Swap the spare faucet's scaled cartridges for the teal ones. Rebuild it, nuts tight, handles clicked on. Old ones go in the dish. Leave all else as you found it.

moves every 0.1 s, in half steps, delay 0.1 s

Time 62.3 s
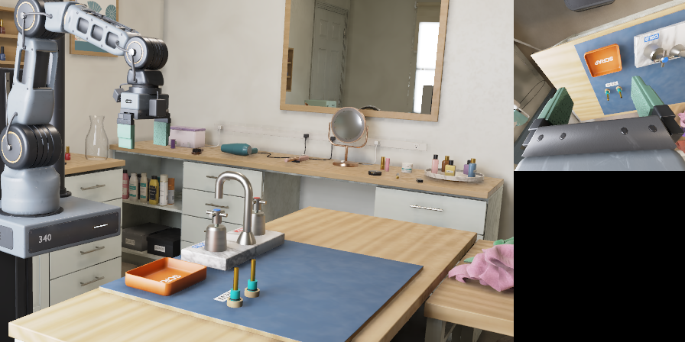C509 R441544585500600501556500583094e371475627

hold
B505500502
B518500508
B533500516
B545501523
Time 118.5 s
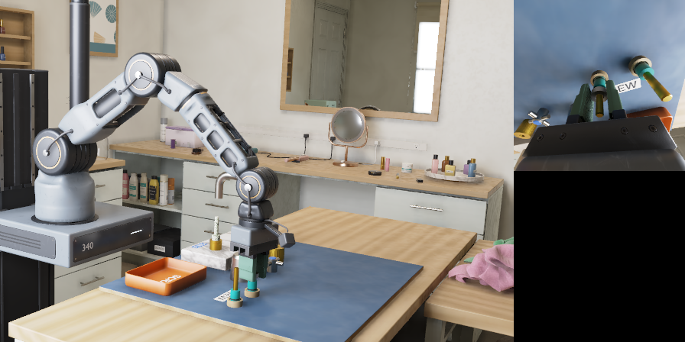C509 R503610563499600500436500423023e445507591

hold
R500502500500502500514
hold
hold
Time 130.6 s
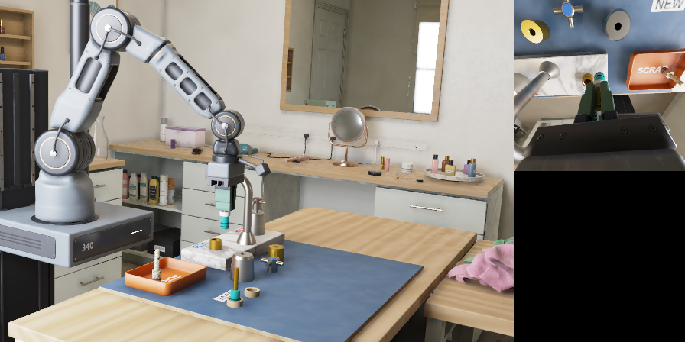C509 R483582612500600499467499406009e417480616

R478508552502490499500
R491504526
hold
R500500500
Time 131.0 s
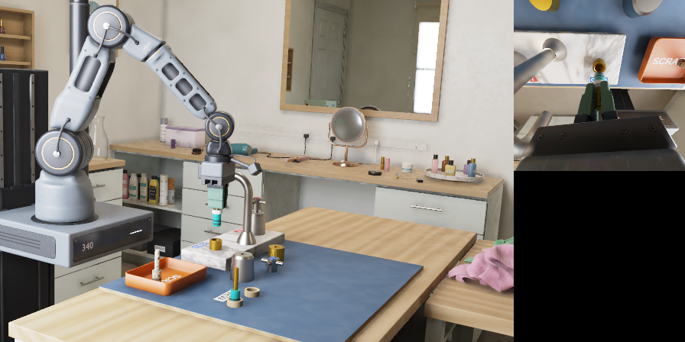C509 R480583619500600500471500404009e415480618

hold
R500502500
R502512499
R500524500
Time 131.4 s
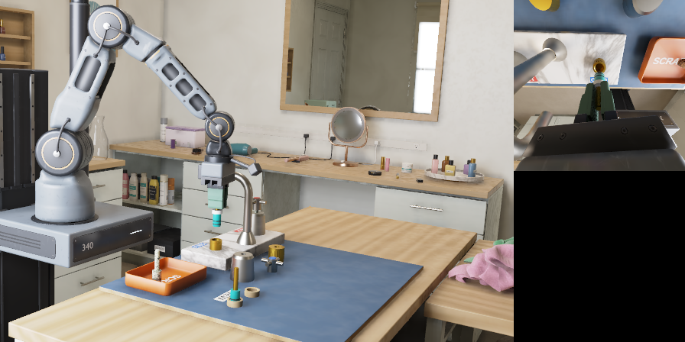C509 R480584619500600500471500404009e416480618

R500532500
R500534500
R500534500
R500534500
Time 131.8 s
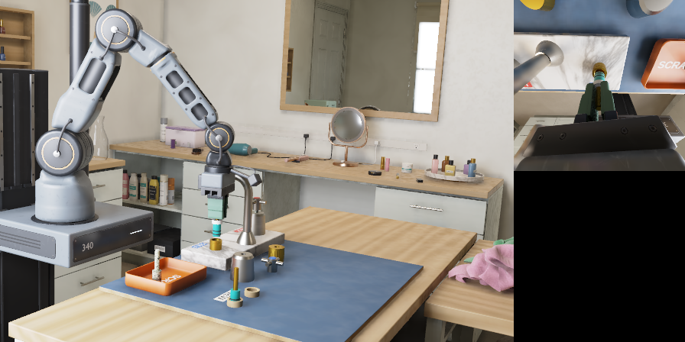C509 R480592619500600500471500404009e421482618

R500532500
R500530500
R500516500
R500504500
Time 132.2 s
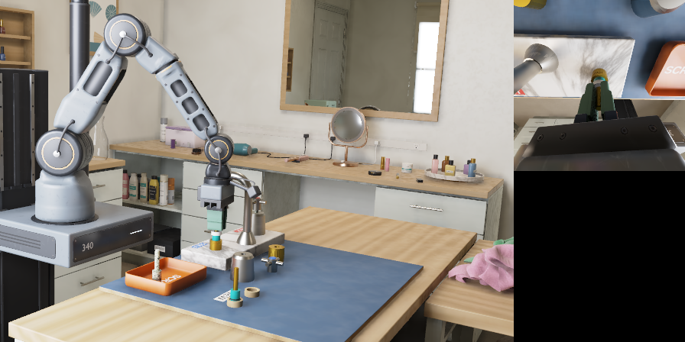C509 R480597619500600500471500404009e424484618

hold
hold
R500502500500500500517
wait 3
R500502500
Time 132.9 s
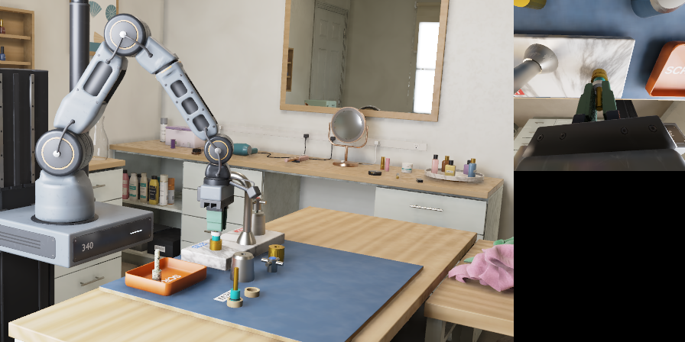C509 R480597619500600500471500404021e424484618

hold
hold
hold
R500480500
R500456500
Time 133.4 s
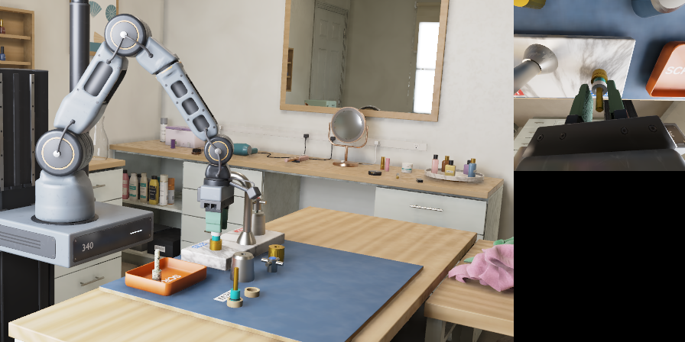C509 R480596619500600500471500404026e423483618

R502432499
R508416500500498500528
R525412501
R549420503501496502500
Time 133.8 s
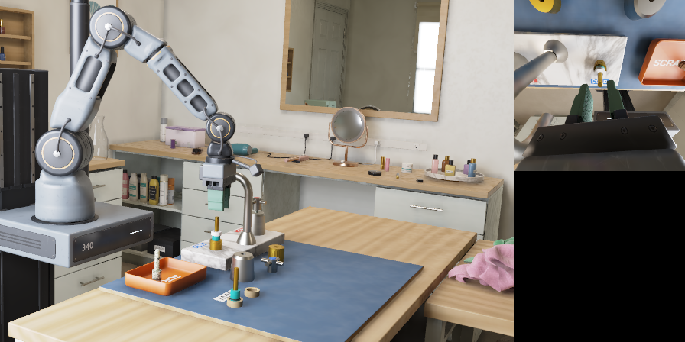C509 R482579619501600500472500404029e414479618

R576446505501496502500
R599472504500496500500
R610492506500496500500
R610504507500496500500
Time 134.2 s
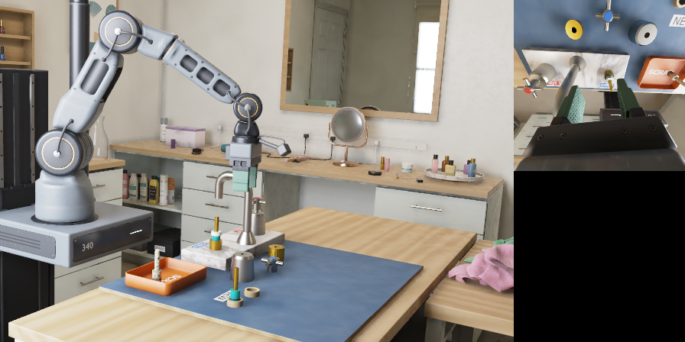C509 R502571620500600500475500403054e426485619

R605522509500496500500
R593544511499494498500
R563574515499494498500
R528598517
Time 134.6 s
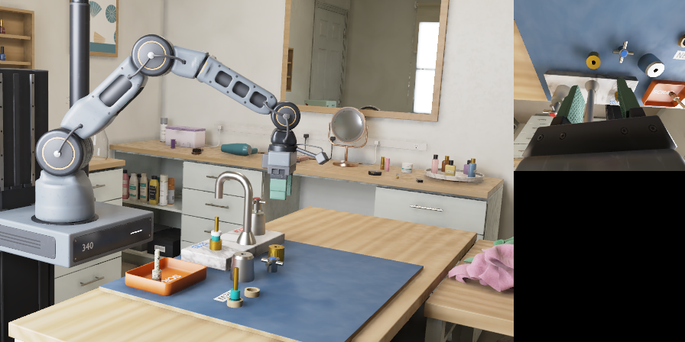C509 R521580622499600500478500402054e443497620

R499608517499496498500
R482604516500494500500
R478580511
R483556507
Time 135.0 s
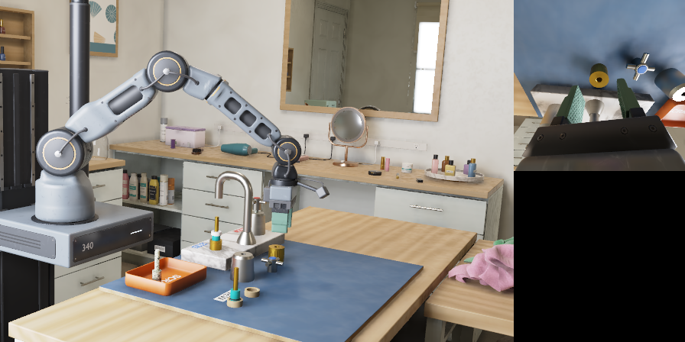C509 R519600626499600500481500402054e449504621

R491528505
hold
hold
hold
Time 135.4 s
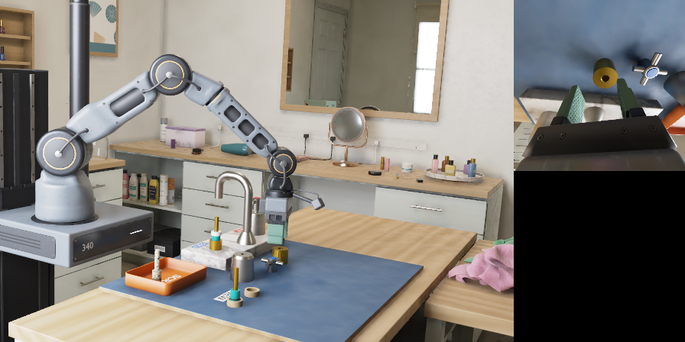C509 R518604626500600500481500402054e450505622

hold
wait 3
R507500488
R516500475
R528502459500502500500
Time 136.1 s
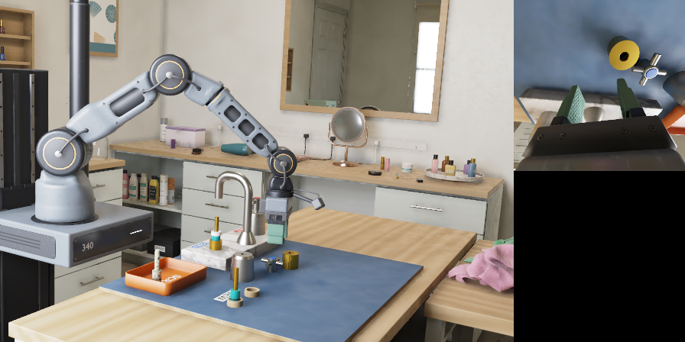C509 R519604625500600500481500402054e450506621

R534502446
R530500454500502500500
R520500469
R510500485
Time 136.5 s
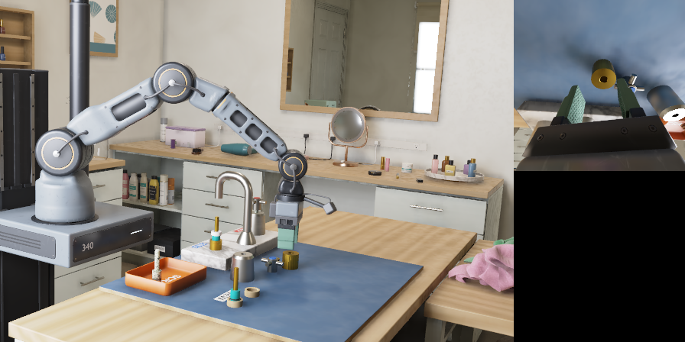C509 R525604615499600500480500402054e454511616

hold
hold
hold
hold
hold
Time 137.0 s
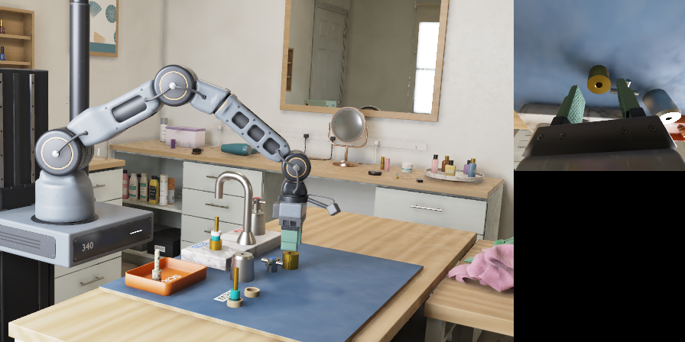C509 R526604614500600500480500402054e454511616

hold
R500500500499542498500
R500500500501584498500
R500498500502600499500
R499498498500600500500
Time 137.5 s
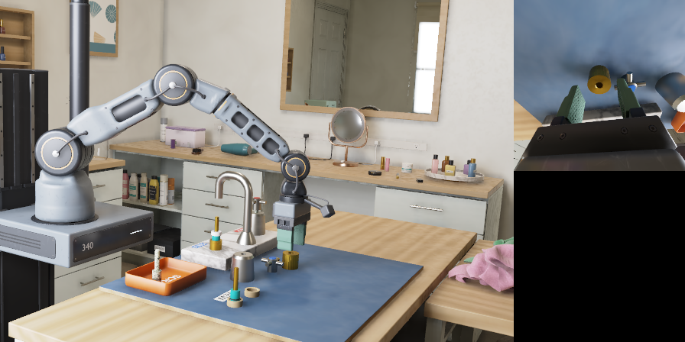C509 R526604614500600500436500423054e454511616

R500500500500602500500
R500500500500602500500
R500500500500600500500
R500500500500600500500
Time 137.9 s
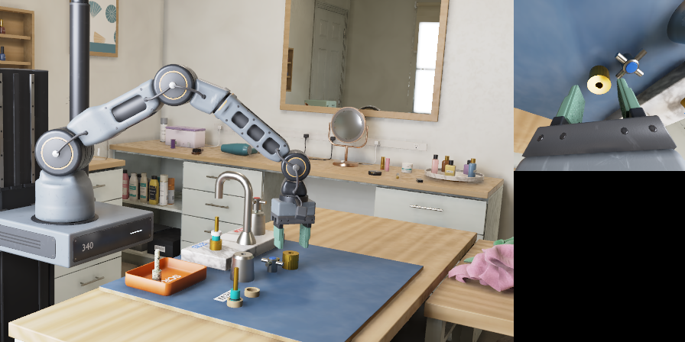C509 R526604614500600500401500488054e454511616

R500500500500600500500
R500500500502602499500
R500500500502602499500
R500500500500594500500
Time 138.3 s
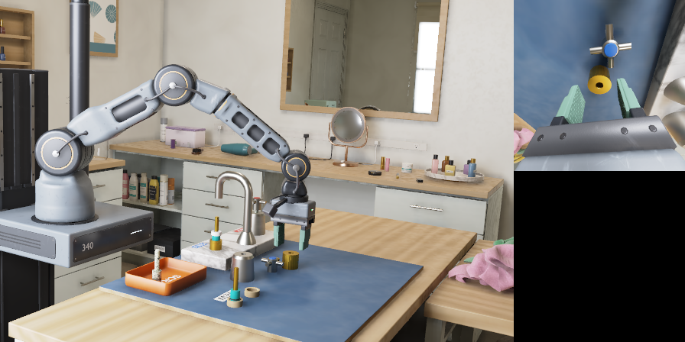C509 R526604614500600500420500559054e454511616

R500500500500558500500
R500500500500522500500
hold
hold
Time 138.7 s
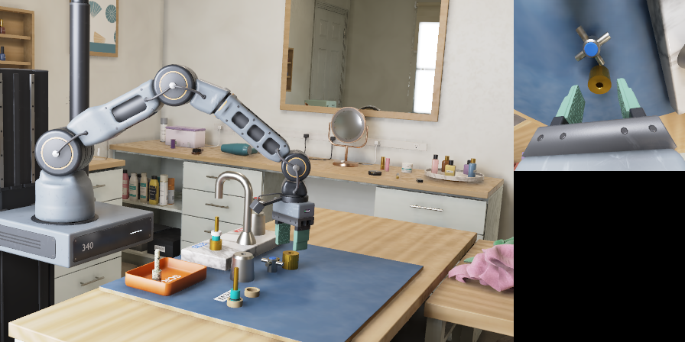C509 R526604614500600500438500578054e454511616

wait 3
R500518500
R501536502
R501544502
R501538502500500500460
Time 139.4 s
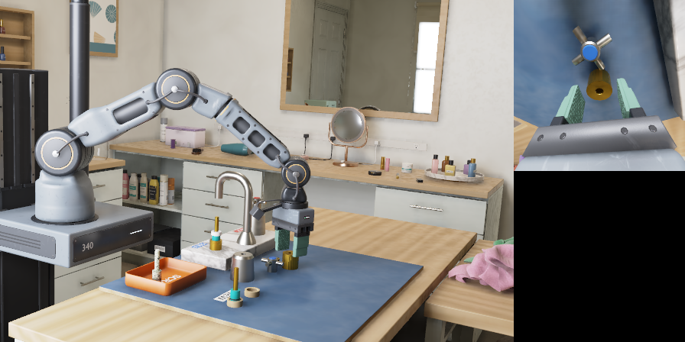C509 R526610614500600500437500578054e456514616

R498524501500500500460
R500508500499500498460
hold
R500500500500500500460
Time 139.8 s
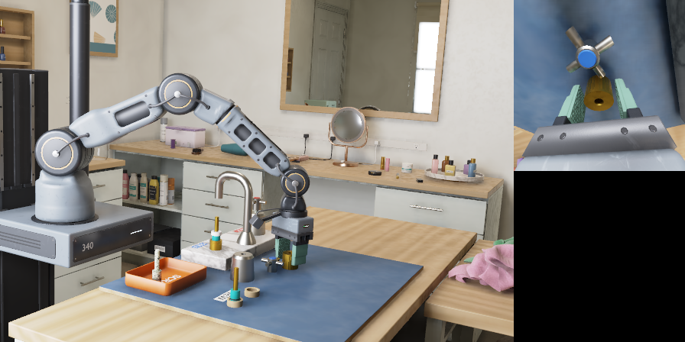C509 R526613614500600500438500578040e456516616

R500500500501500502460
hold
hold
hold
R500486500500492500500
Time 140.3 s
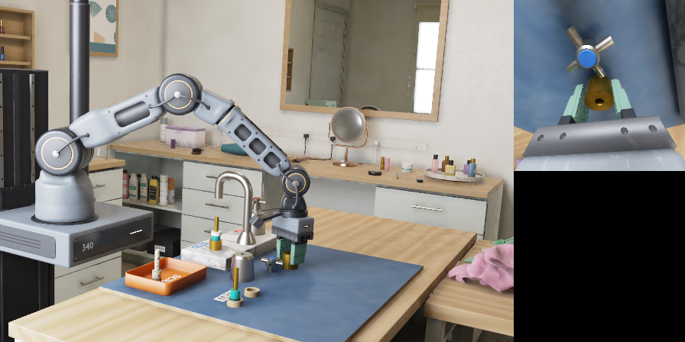C509 R526613614500600500438500578038e457516616

R500472500500482500500
R498460501500472500500
R498456501500466500500
R499456502500464500500
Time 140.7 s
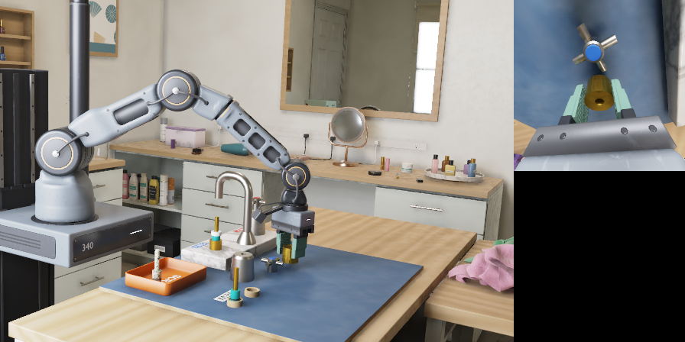C509 R526607614500600500426500567038e454512616

R499456504500462500500
R498456507500462500500
R496456507500464500500
R495458510500464500500
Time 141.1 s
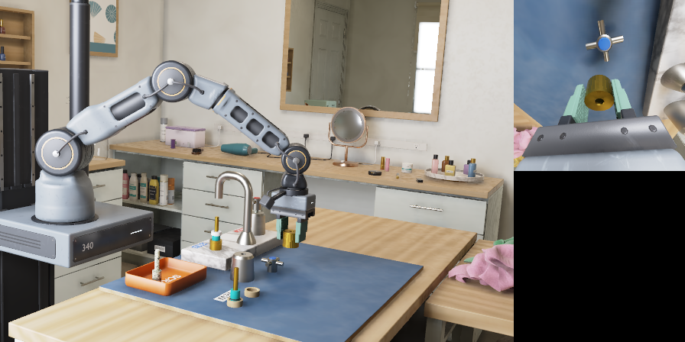C509 R525598616500600500410500544038e451507617

R493460510500464500500
R491462513500464500500
R490462515500462500500
R487462518498462501500
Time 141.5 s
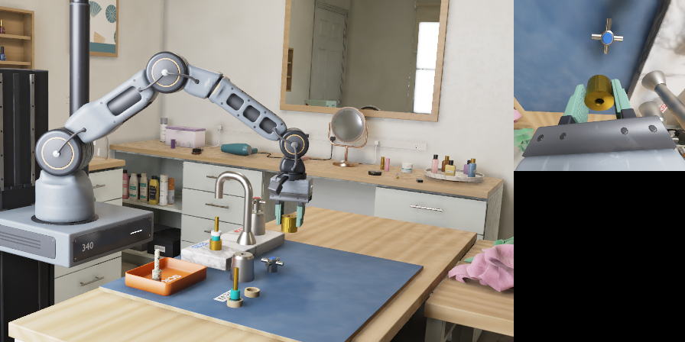C509 R524589618500600500402500518038e447502618

R484464517498464501500
R477468515500464500500
R472470512500464500500
R467474510500464500500
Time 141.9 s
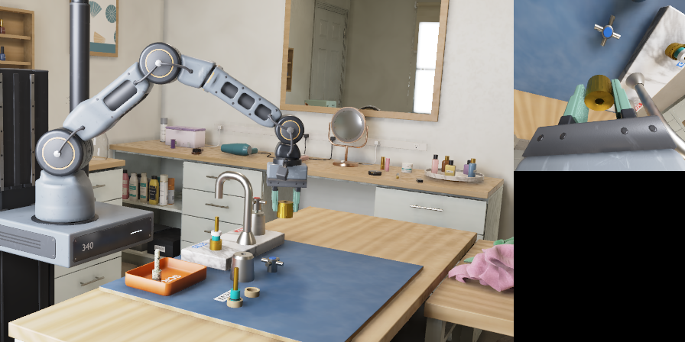C509 R520582622500600500401500490038e442496620

R462478507501462502500
R461484503501462502500
R461488501500464500500
R458490500500464500500
